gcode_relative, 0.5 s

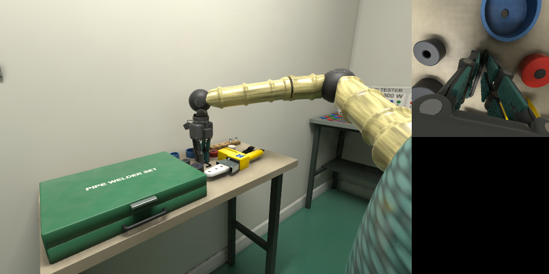R 716 -414 818, 0 0 -100, -25 -97 0, 14. Base. Camera 202 214 1142, 59 -76 -28, -79 -61 -2

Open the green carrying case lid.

G91 G1 X-0.4 Y0.5 Z12.4 A0.1 B0.1 C0.5 S14.0
